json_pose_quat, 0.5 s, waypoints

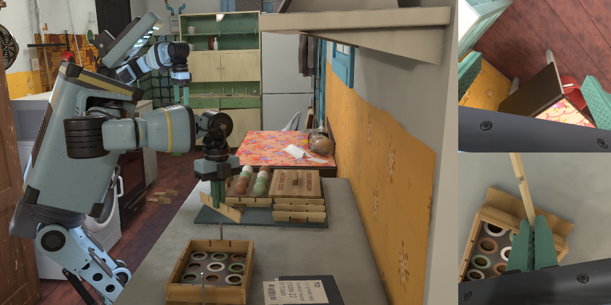R 261 -595 124, -2 -3 -100, 99 12 -2, 3. L 430 168 296, 0 0 -100, 0 100 0, 110. Base. Camera -148 -1580 540, 40 88 -25, 91 -42 -3
{"right": {"position": [0.261, -0.595, 0.124], "rotation": [0.002, 0.662, 0.749, -0.016], "gripper": 0.003}, "left": {"position": [0.430, 0.168, 0.296], "rotation": [0.000, 0.000, 1.000, -0.001], "gripper": 0.110}, "base": [0.000, 0.000, 0.000]}

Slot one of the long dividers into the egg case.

{"right": {"position": [0.172, -0.706, 0.124], "rotation": [0.009, 0.846, 0.533, -0.028], "gripper": 0.000}, "left": {"position": [0.430, 0.168, 0.295]}}
